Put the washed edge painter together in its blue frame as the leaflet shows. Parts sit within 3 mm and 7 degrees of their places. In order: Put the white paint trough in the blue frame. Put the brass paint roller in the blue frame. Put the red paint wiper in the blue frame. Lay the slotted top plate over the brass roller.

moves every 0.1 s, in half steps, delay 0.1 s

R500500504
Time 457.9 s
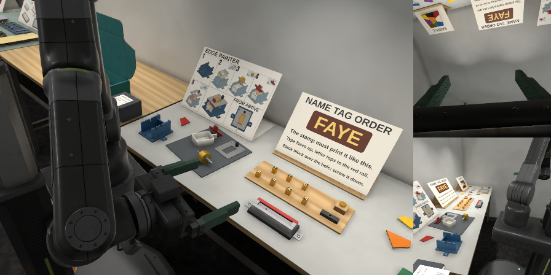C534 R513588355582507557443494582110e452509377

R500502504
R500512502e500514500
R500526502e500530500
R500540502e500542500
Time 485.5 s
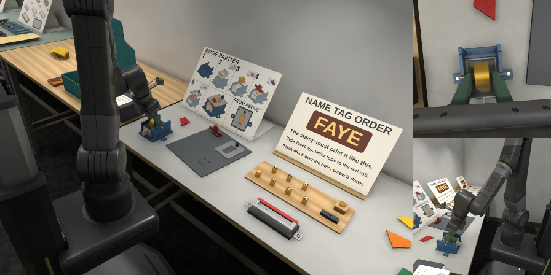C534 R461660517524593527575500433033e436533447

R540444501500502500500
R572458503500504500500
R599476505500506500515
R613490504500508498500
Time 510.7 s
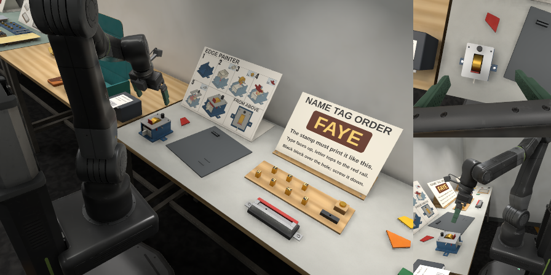C534 R462631509515593533590500457110e437532411

hold
hold
hold
hold
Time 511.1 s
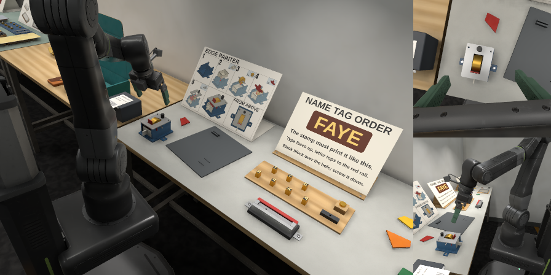C534 R462631509515593533590500457110e437532411

hold
hold
hold
hold
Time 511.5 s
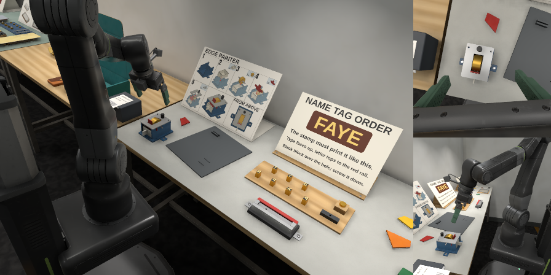C534 R462631509515593533590500457110e437532411

done
